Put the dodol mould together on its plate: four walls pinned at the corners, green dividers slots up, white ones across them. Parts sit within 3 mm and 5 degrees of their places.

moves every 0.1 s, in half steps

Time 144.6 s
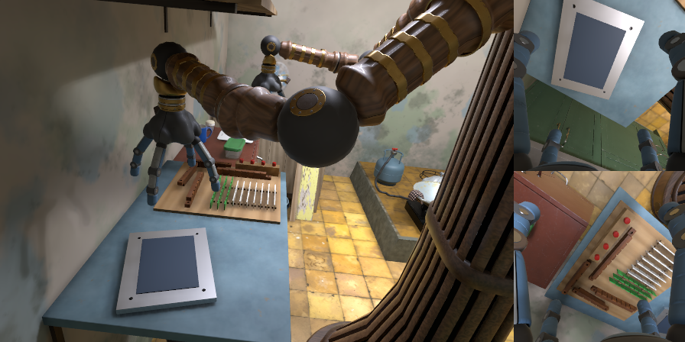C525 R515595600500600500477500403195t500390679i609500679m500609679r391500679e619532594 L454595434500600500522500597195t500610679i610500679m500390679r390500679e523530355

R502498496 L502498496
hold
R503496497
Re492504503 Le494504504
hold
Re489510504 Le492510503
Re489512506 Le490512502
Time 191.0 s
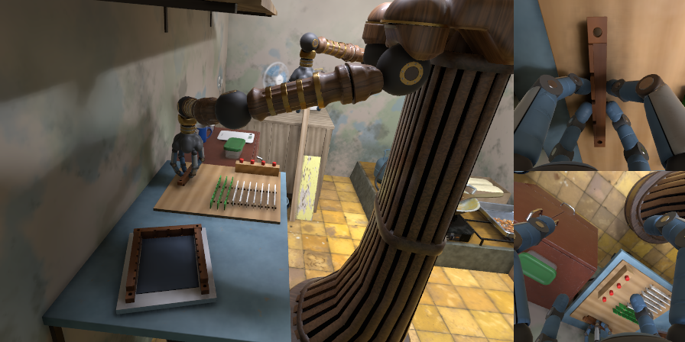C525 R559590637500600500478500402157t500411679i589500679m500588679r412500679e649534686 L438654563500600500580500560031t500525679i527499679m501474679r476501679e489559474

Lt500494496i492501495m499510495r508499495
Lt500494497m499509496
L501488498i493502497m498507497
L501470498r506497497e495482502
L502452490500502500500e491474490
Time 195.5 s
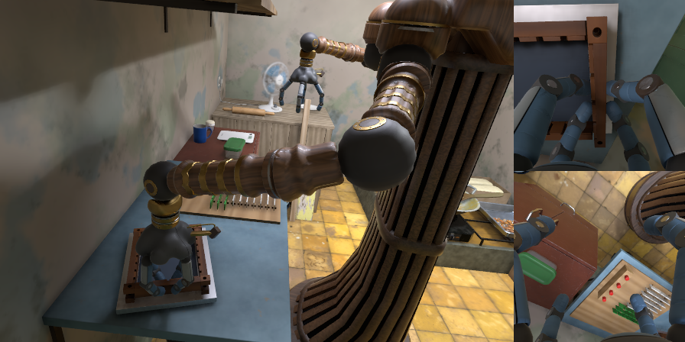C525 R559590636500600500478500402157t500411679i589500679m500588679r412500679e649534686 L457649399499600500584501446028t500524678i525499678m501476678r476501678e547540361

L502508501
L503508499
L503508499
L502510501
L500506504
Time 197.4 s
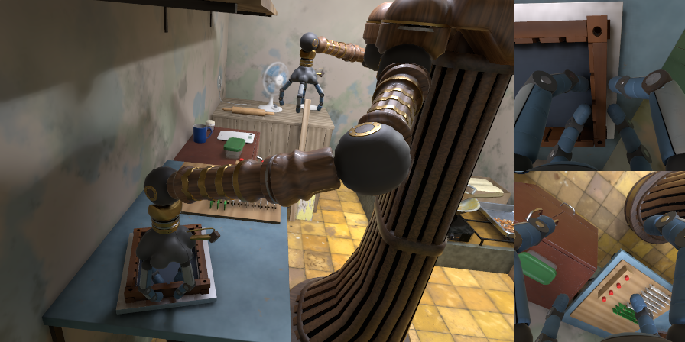C525 R559590636500600500478500402157t500411679i589500679m500588679r412500679e649534686 L457653400499600500584501446043t500532679i532500678m501469679r469500678e546543362

L504486502i499501501e498490499
L504466502e500476496
L503440512t500495500i497500500m499505500r504500500e498466495
L507420534500502500500i495500500e496454494
L516426565500504500500i495500500r504500500e487462501
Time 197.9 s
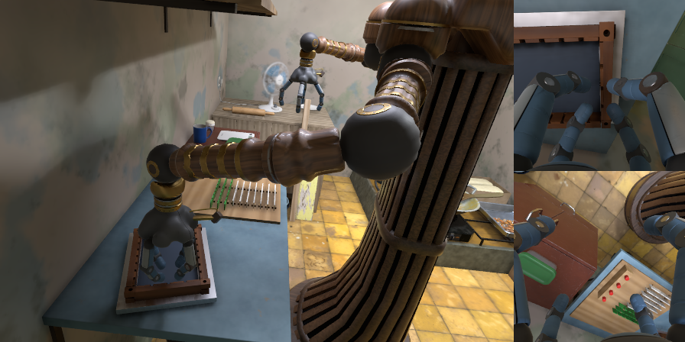C525 R559590636500600500478500402157t500411679i589500679m500588679r412500679e649534686 L458641403499600500584501446037t500528679i530500679m500472679r471500679e547535360

L520454600500504500500t500495500i496500500m500505500r504500500e471482512
L524478621501506498500i495500500r504500500e456494521
L526492628501506498500t500499499i498500499m500502499r502500499e450504526
L526498628501506498500t500496498i492500497m500507497r507500497e445514533
L526500628501506498500t500499500i499500500m500501500r501500500e440516538
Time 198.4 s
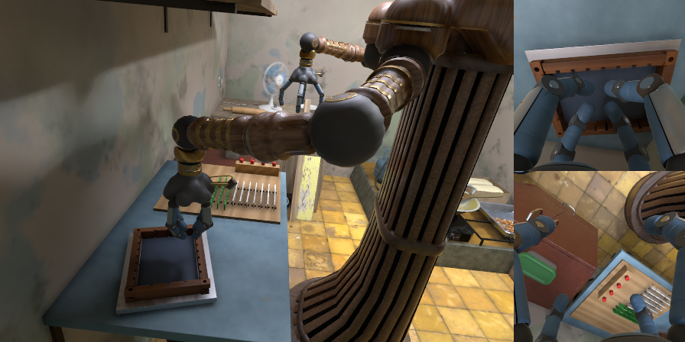C525 R559590636500600500478500402157t500411679i589500679m500588679r412500679e649534686 L464635438500600500581500441024t500523677i522500677m500479677r477500677e536534365

L526498627502506501500t500497499i496500498m500505498r504500498e435514546
L528498627502506501500t500496498i494500497m500506497r505500497e436518549
L526498627r506500497e428520561
L526498627501504498500t500497499e425520568
L525500626500506500500r502500500e427524573
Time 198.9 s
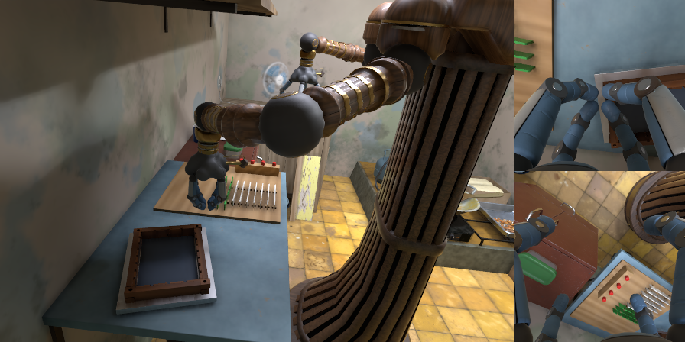C525 R559590636500600500478500402157t500411679i589500679m500588679r412500679e649534686 L471635473500600500578500438014t500518676i516500674m500485675r483500675e517538380

L526500627502506501500m500501500e431526579
L526498627503506499500t500505503i508500504m500492504r494500504e433522586
L527498625500506500500e434522594
L527500625500506500500i507500504e437522601
L525498626502506501500e443518604
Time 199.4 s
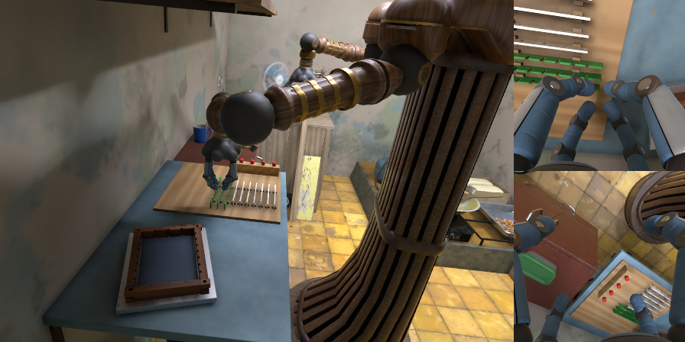C525 R559590637500600500478500402157t500411679i589500679m500588679r412500679e649534686 L478635505500600499575500434025t500523679i522500678m500478678r478500678e499544405

L525498626502506501500e449518609
L527498625502506501500e456518614
L525498624502506501500e463518617
L526498622502506501500e469514617
L525498624502506501500e476510622
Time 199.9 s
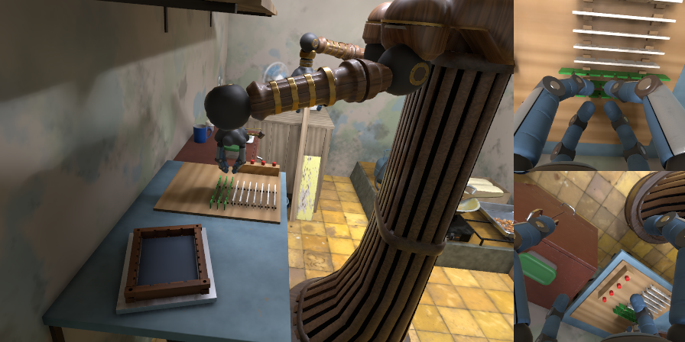C525 R559590637500600500478500402157t500411679i589500679m500588679r412500679e649534686 L485635544500600499571500430026t500523679i523500679m500477678r477500678e487548437

L527500625502506501500e483510626
L527498625502506501500e491508622
L525498624502506501500e499506624
L524500617502504501500e506504618
L522504607502504501500e512506609
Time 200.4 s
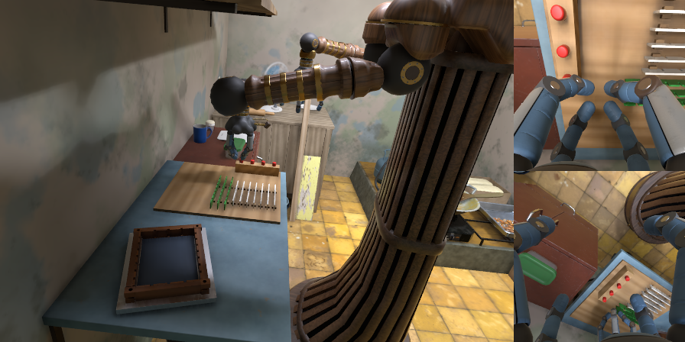C525 R559590637500600500478500402157t500411679i589500679m500588679r412500679e649534686 L491635575500600499568499426026t500523679i523500679m500477678r477500678e486549472

L518510584502504501500e515508587
L512516553e513510556
L504516526504502502500
hold
hold
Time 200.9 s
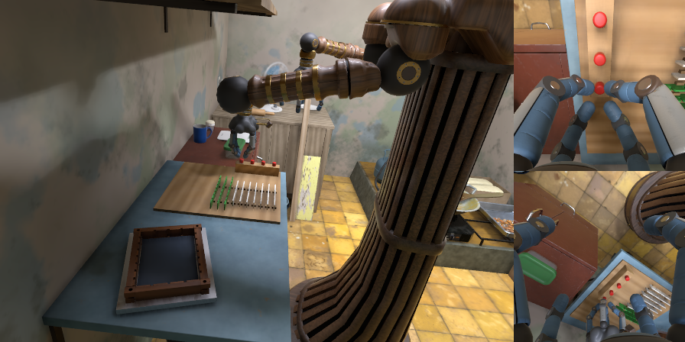C525 R559590637500600500478500402157t500411679i589500679m500588679r412500679e649534686 L494638589500600500566500425026t500523679i523500679m500477678r477500678e488551486

hold
hold
L503498499
L503500499
L501514498
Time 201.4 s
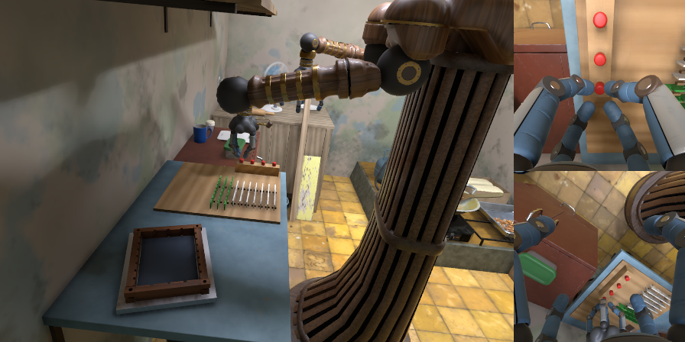C525 R559590637500600500478500402157t500411679i589500679m500588679r412500679e649534686 L494639589500600500566500425026t500523679i523500679m500477678r477500678e488551486

L501528498
L501532498
L503528499t500497500i497500500m500502501r502500501
L503516497t500495500i495500500m500504501r504500501
Lt500495500i495500500m500505500r505500500
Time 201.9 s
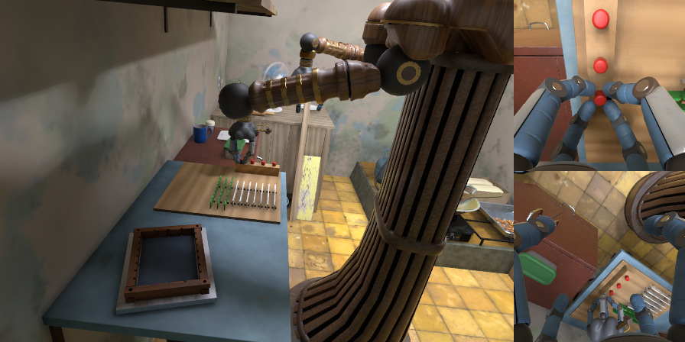C525 R559590637500600500478500402157t500411679i589500679m500588679r412500679e649534686 L494646589500600500566500425021t500519679i521500679m500479679r479500679e490555486

Lt500495500i494500500m500506500r506500500
L501500498t500495500i494500500m500506500r506500500
Lt500495500i494500500m500506500r506500500
Lt500498499i497500499m500503499r503499499
Lt500495496i493500495m500507495r507499495
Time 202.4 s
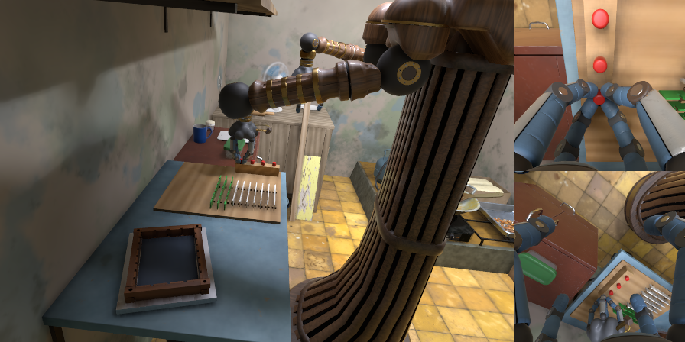C525 R559590637500600500478500402157t500411679i589500679m500588679r412500679e649534686 L494645589500600500566500425014t500517680i517500680m500483680r483500680e490555486

Lt500492495i489500493m500511493r512499493
Lt500491495i487500492m500513492r513500492
L503496497
L503480497
L501462498e494476504
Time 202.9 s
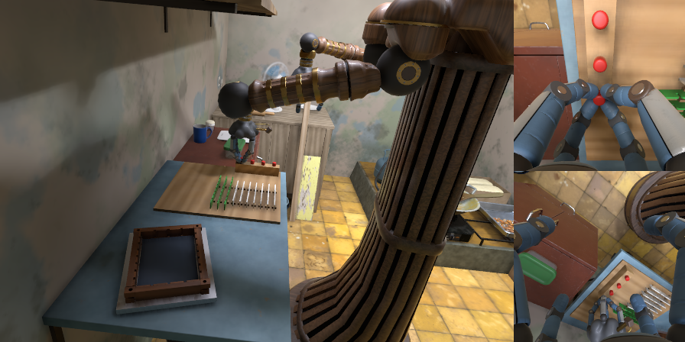C525 R559590637500600500478500402157t500411679i589500679m500588679r412500679e649534686 L494643589500600500566500425012t500516679i516500679m500484679r484500679e489555486

L501446498
L499440491
L490446457
L478460419e481478427
L468478391e483484402
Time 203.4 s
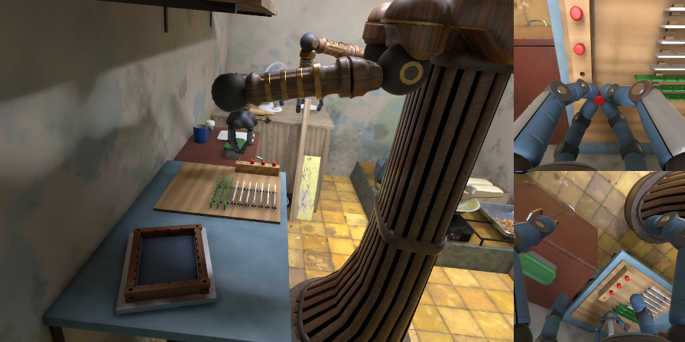C525 R559590637500600500478500402157t500411679i589500679m500588679r412500679e649534686 L490630578499600501566501425012t500516679i516500679m500484679r484500679e486547476

L466492381e490492391
L468498377e498498388
L468498377e504496389
L465500378e510492391
L465500378e516492396
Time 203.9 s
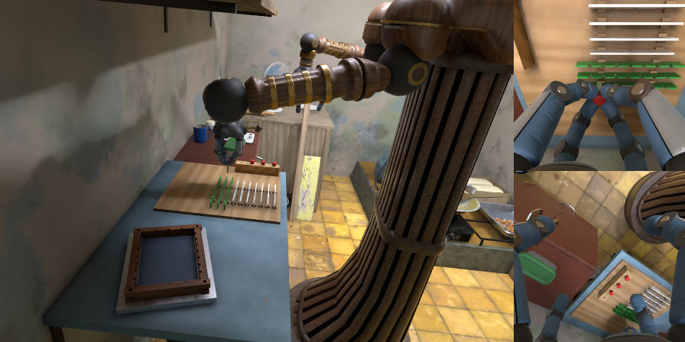C525 R559590637500600500478500402157t500411679i589500679m500588679r412500679e649534686 L480630545500600501566501425012t500516679i516500679m500484679r484500679e485545444

L465498378e522492397
L466500377e527486396
L466500377
L467498379
L467500379e540486411
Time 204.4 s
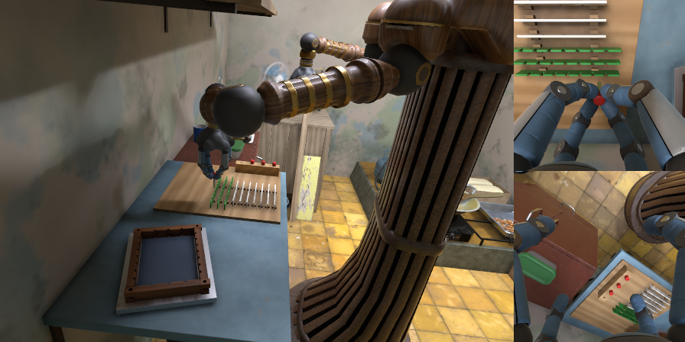C525 R559590637500600500478500402157t500411679i589500679m500588679r412500679e649534686 L470630512500600501566501425012t500516679i516500679m500484679r484500679e494543414

L467500379e542480416
L467498379e545480421
L467498379
L465498378
L465498378e547482440
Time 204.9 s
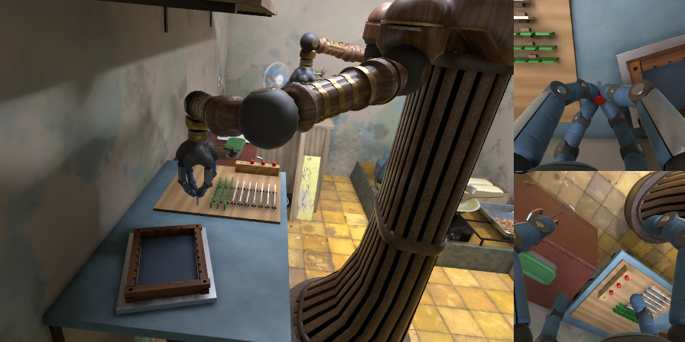C525 R559590637500600500478500402157t500411679i589500679m500588679r412500679e649534686 L462630482500600501566501425012t500516679i516500679m500484679r484500679e508539390

L467500379
L467500379
L466500381e545492456
L464498380e541482461
L466498381i488500494m499511494
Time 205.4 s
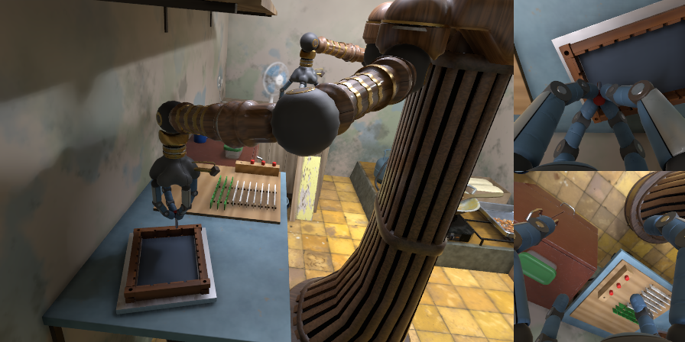C525 R559590636500600500478500402157t500411679i589500679m500588679r412500679e649534686 L450630446500600501566501425012t500516679i516500679m500484679r484500679e522535376

L467498379
L467498379e529496478
L467498379e526492481
L468498382e516494487
L467500384e512502492
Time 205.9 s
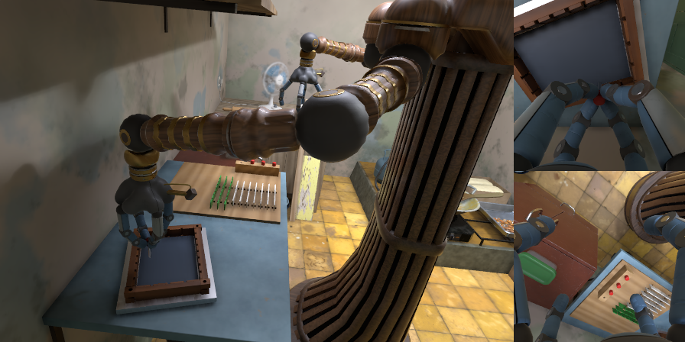C525 R559590636500600500478500402157t500411679i589500679m500588679r412500679e649534686 L441630413501600501566500425012t500516679i516500679m500484679r484500679e531533369

L469504393e509504495
L476512409e500506500
L485520439e494512504
L493524471e495520507
L499516493e493512506
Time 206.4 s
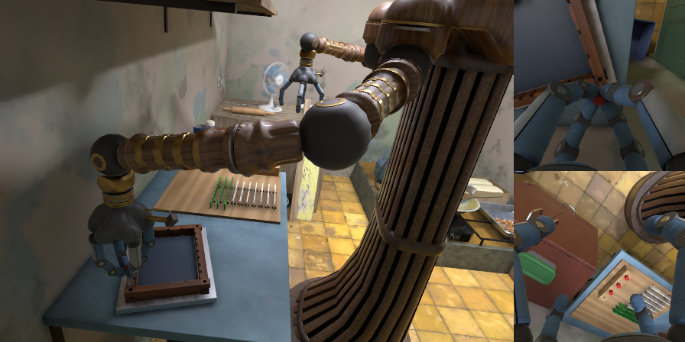C525 R559590636500600500478500402157t500411679i589500679m500588679r412500679e649534686 L435635395500600501566501425012t500516679i516500679m500484679r484500679e533536368

Le494502504
L504498502
hold
hold
L504502500
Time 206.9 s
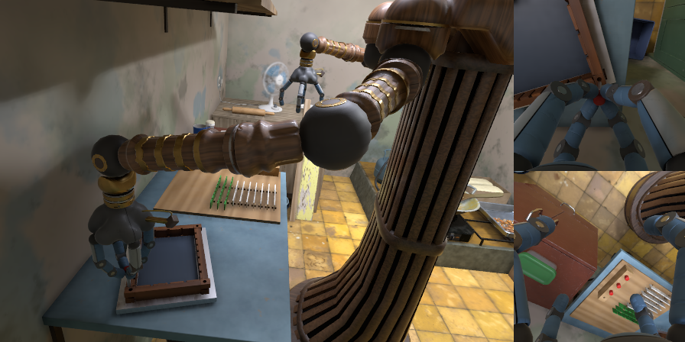C525 R559590636500600500478500402157t500411679i589500679m500588679r412500679e649534686 L435635395500600500566500425012t500516679i516500679m500484679r484500679e533536368

L506506501
L506508501
L504508500
L504508502
L502508501
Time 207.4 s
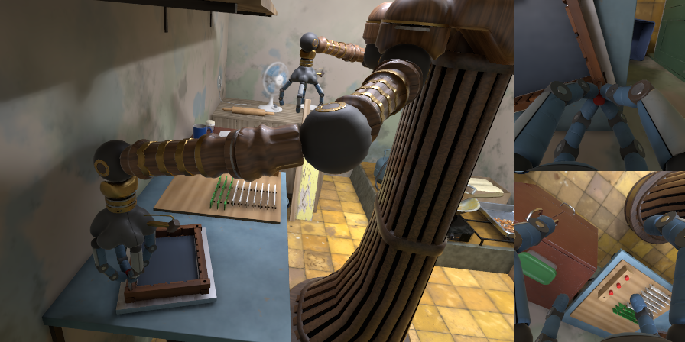C525 R559590636500600500478500402157t500411679i589500679m500588679r412500679e649534686 L436638395500600500566500425012t500516679i516500679m500484679r484500679e533538368

L500508500
L500508500
L501506503
L499506502t500491495m500511494r512501494
L500508500
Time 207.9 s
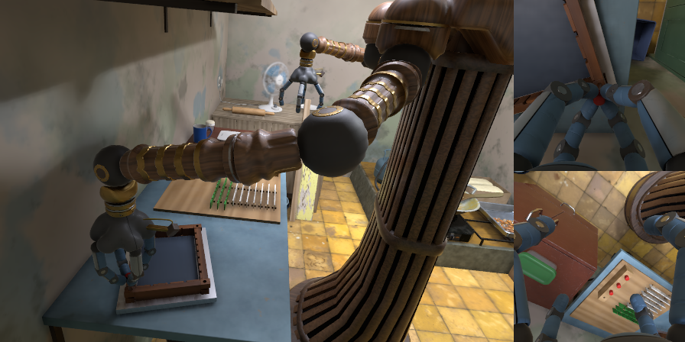C525 R559590636500600500478500402157t500411679i589500679m500588679r412500679e649534686 L436641395500600500566500425012t500516679i516500679m500484679r484501679e532540369

L502508501
L502508501
L502510501
L504510502
L504508502
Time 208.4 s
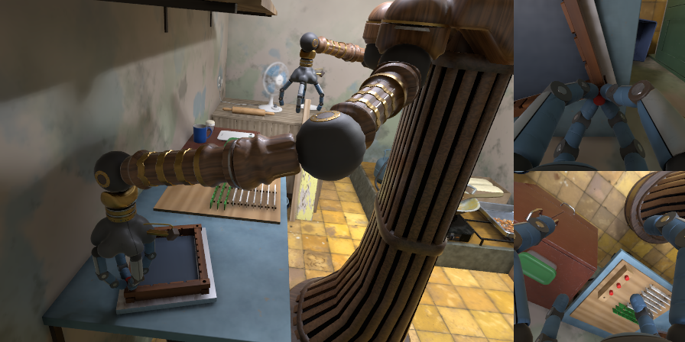C525 R559590636500600500478500402157t500411679i589500679m500588679r412500679e649534686 L436644395500600500566500425012t500516679i516500679m500484679r484501679e532542369

L502508501
L502508501
L502508501
L503508499
L503508499
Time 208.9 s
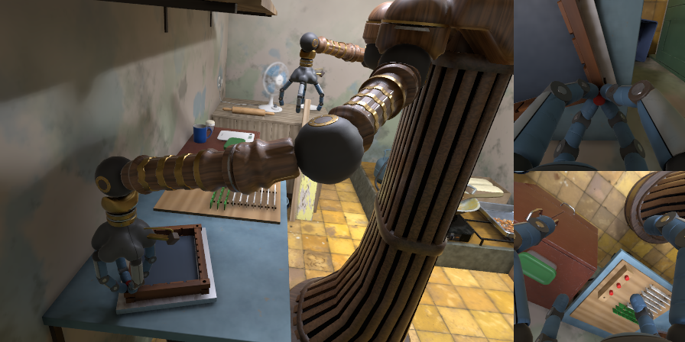C525 R559590636500600500478500402157t500411679i589500679m500588679r412500679e649534686 L436647395500600500566500425012t500516679i516500679m500484679r484501679e532544370

L502506501e494498504
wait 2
Lt500493497i491501495m500508496r509500495
Lt500498499i497500499m500503499r503500499
Lt500501500i501500500m500499500r499500500
Lt500501500i501500500m500499500r499500500
L503500499t500502499i502500499m500498499r498500499
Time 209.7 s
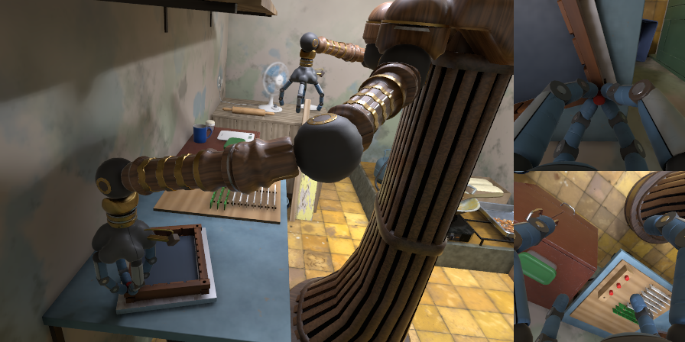C525 R559590636500600500478500402157t500411679i589500679m500588679r412500679e649534686 L436647395500600500566500425015t500517679i517500679m500483679r483501679e532543370

Lt500502499i502500499m500498499r498500499
Lt500506500i506500500m500494500r494500500
Li507500500m500495500r493500500
Li505500500
Lt500501500r498500500
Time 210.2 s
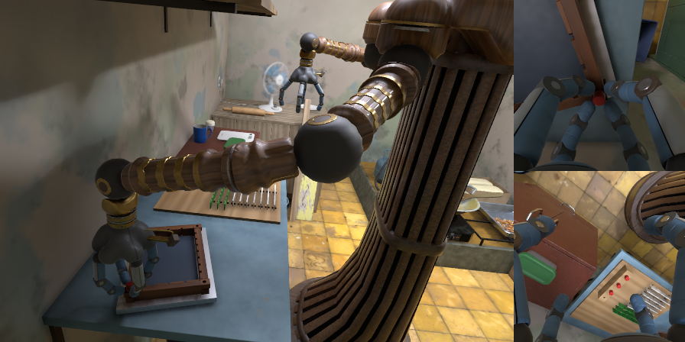C525 R559590636500600500478500402157t500411679i589500679m500588679r412500679e649534686 L436648395500600500566500425026t500523679i523500678m500477679r476501678e532543370

L502494501
L502476501i499500500
L504454506
L514442532
L526444566e501468494
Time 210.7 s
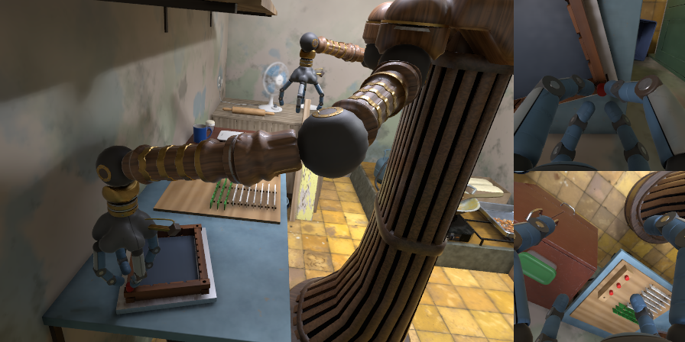C525 R559590636500600500478500402157t500411679i589500679m500588679r412500679e649534686 L437640398500600500566500425027t500523679i523500678m500477679r476501679e533539368

L534462593e494474499
L542482611e486490507
L544494621e482500512
L544498621e475504518
L547500620e468508523
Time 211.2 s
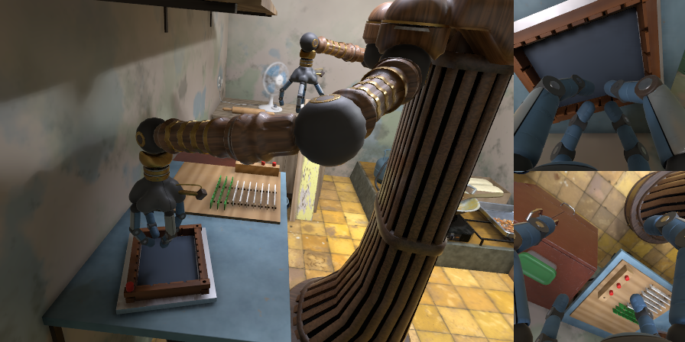C525 R559590636500600500478500402157t500411679i589500679m500588679r412500679e649534686 L447635427499600500566500425027t500523679i523500678m500477679r476501679e530536370

L547500618e464510528
L545498619e460512533
L545498619e455514539
L545500619e453518543
L545500619e451520549
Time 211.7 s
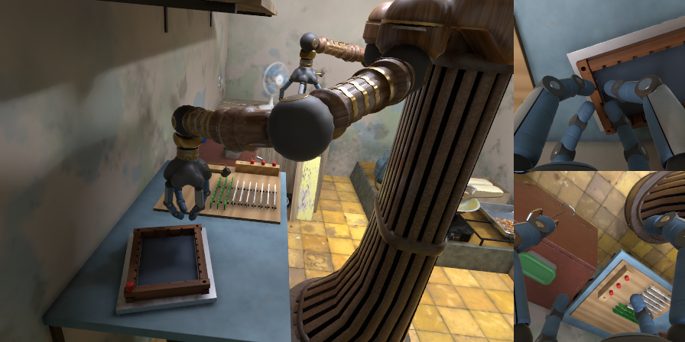C525 R559590636500600500478500402157t500411679i589500679m500588679r412500679e649534686 L460635460500600500566500425027t500523679i523500678m500477679r476501679e520538379

L545498619e444518559
L545498619e445520563
L546498617e443520571
L546498617
L546500617
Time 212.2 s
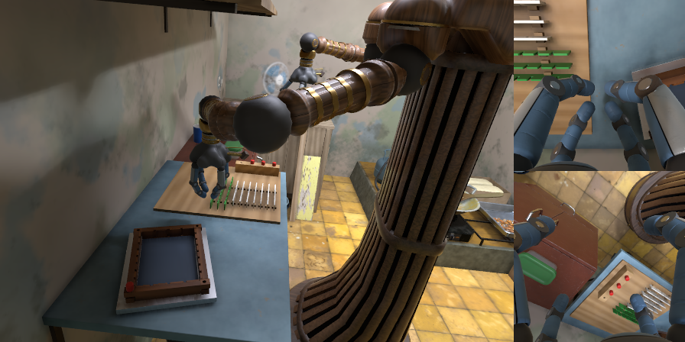C525 R559590637500600500478500402157t500411679i589500679m500588679r412500679e649534686 L471635493500600500566500425027t500523679i523500678m500477679r476501679e505543396

L546500617e448522591
L543498618e449518598
L544498617e454520602
L546500617e460520605
L546498617e465518611
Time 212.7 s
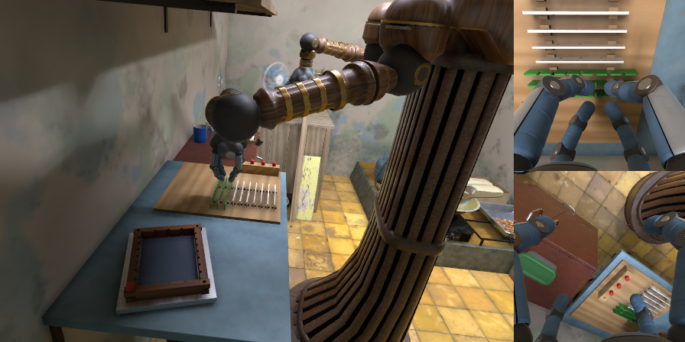C525 R559590637500600500478500402157t500411679i589500679m500588679r412500679e649534686 L482635523500600500566500425027t500523679i523500678m500477679r476501679e492549424

L544498615e472518612
L544500615e478518617
L544500617e484514619
L544498617e491510622
L546498616e498510621
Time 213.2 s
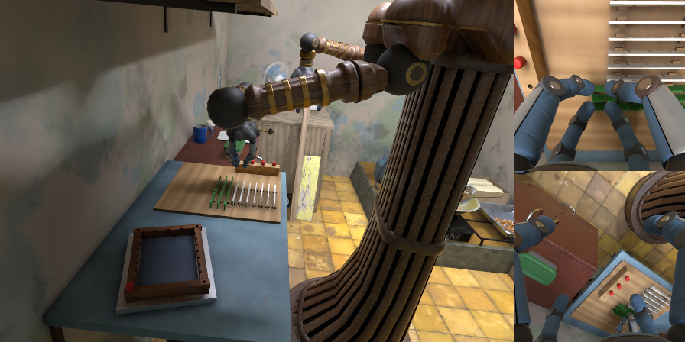C525 R559590637500600500478500402157t500411679i589500679m500588679r412500679e649534686 L494635556500600499566499425027t500523679i523500678m500477679r476501679e486552456

L544498615502500501500e505508620
L540502604e511508611
L535506591e516508596
L525514563e515512567
L515518537e511512540
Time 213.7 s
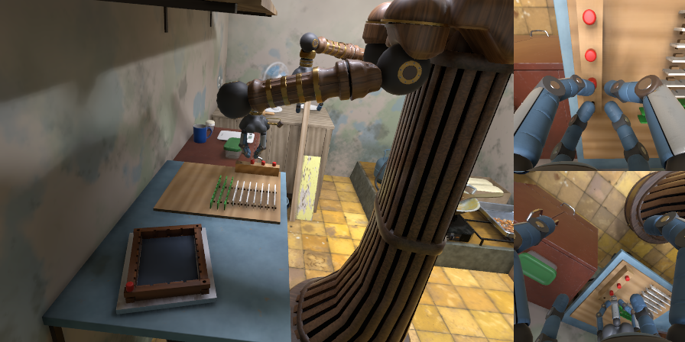C525 R559590637500600500478500402157t500411679i589500679m500588679r412500679e649534686 L505636585500600499566499425027t500523679i523500678m500477679r476501679e489554484

L505512513
hold
hold
hold
hold
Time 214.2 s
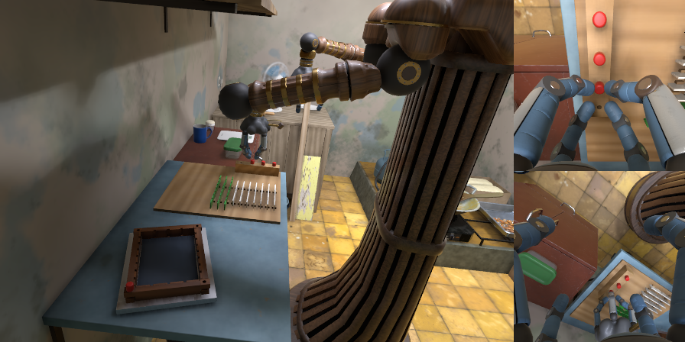C525 R559590636500600500478500402157t500411679i589500679m500588679r412500679e649534686 L506638588500600500566500425027t500523679i523500678m500477679r476501679e490555486

hold
L501514498
L501528498
L503534499
L502530496t500497500i498500500m500502500r502499500
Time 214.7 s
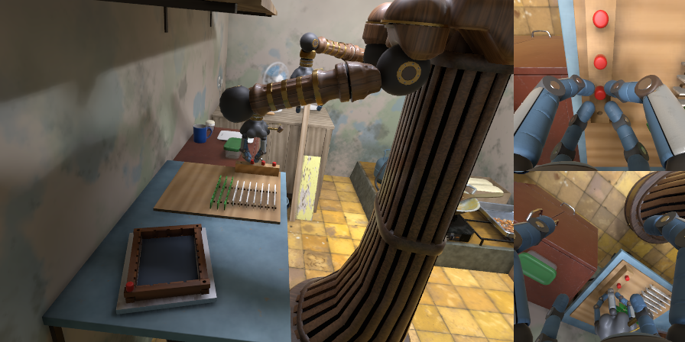C525 R559590637500600500478500402157t500411679i589500679m500588679r412500679e649534686 L506644588500600500566500425027t500523679i523500678m500477679r476501679e491558486

L502516496t500495500i496500500m500504500r504499500
Lt500495500m500504500r505500500
Lt500495500i496500500m500505500r505500500
Lt500495500i496500500m500505500r505500500
Lt500495500i496500500m500505500r505500500
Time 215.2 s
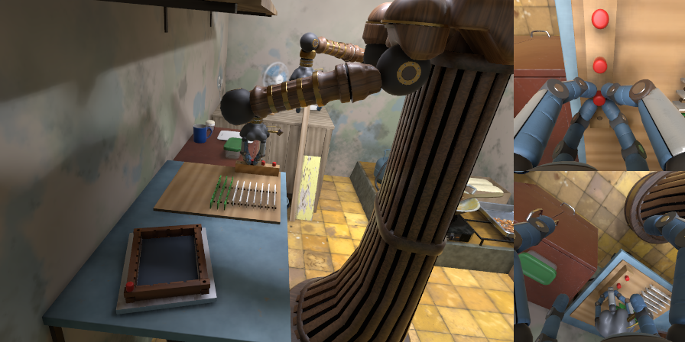C525 R559590637500600500478500402157t500411679i589500679m500588679r412500679e649534686 L506646588500600500566500425015t500517679i518500679m500482679r482500679e491560486

Lt500499500i495500500m500501500r505500500
Lt500500499i495500500m500500499r500500499
Lt500495498i497500498m500506497r505500497
Lt500492496i493500495m500511495r509500495
L502496496t500490495i490500493m500513493r513500493
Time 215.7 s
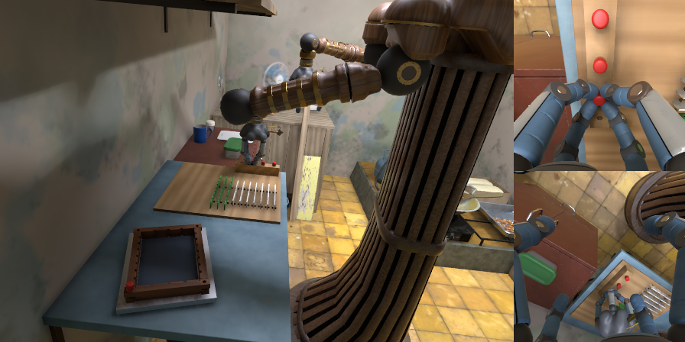C525 R559590637500600500478500402157t500411679i589500679m500588679r412500679e649534686 L506646588500600500566500425012t500515679i516500679m500483679r483500679e491560486

L501480498t500492496i491500495m500511495r511500495
L503460499e493476506
L503442497e490468502
L500436489m500511494e489468495
L493448449i491500495m500512494r511500494e484478456
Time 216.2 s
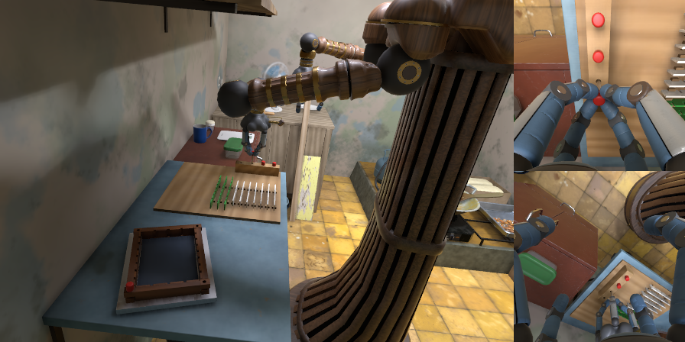C525 R559590637500600500478500402157t500411679i589500679m500588679r412500679e649534686 L506633586500600500566500425012t500515679i516500678m500483679r484500679e489554485

L486464405t500491495i489500494m499513493r512500493e481488412
L483482377r513500493e484492384
L480494368e492496377
L481500366e501498374
L484500369e510498376
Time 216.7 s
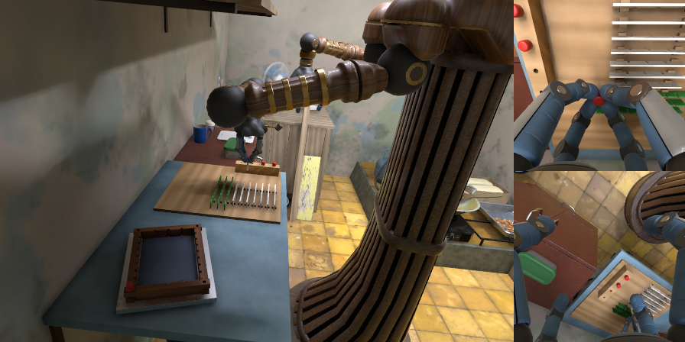C525 R559590636500600500478500402157t500411679i589500679m500588679r412500679e649534686 L501630557499600501566501425012t500515679i516500678m500483679r484500679e486551453

L484500369e517492374
L482500368e524488373
L480500368e533486373
L481500366e542484377
L481500366e550480378
